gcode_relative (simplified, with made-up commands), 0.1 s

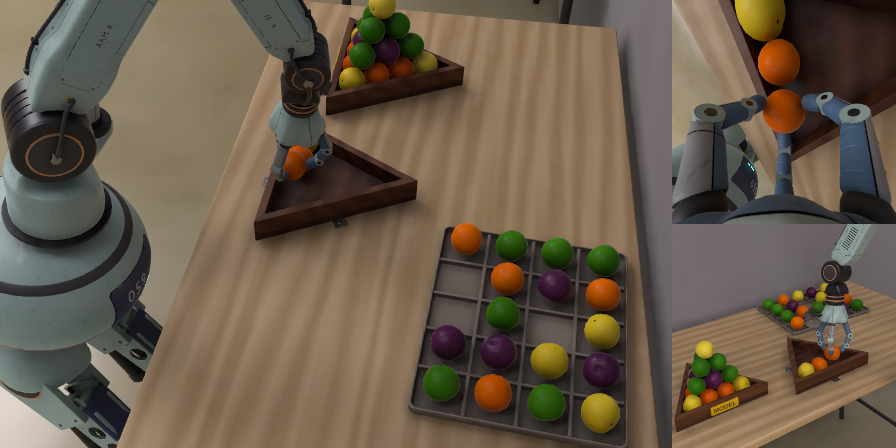R 253 264 84, -17 17 -97, 69 -68 -24, 47, tips 0 -31 146, 27 15 146, -27 16 146. Base. Camera 614 -895 1113, -17 69 -70, 97 24 0

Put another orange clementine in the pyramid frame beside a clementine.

G91 G1 X0.1 Y-0.5 Z-6.9 A0.0 B0.0 C0.0 S31.8
